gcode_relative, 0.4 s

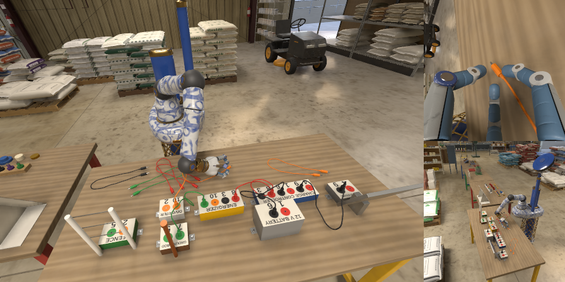R 408 258 44, -42 69 -59, 30 -51 -81, 28, tips 0 -22 147, 19 11 147, -19 11 146. Base. Camera 1080 132 714, -80 8 -60, 15 99 -6

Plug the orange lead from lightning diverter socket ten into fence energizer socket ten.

G91 G1 X-14.0 Y11.9 Z-17.4 A-0.1 B-0.4 C0.8 S28.1
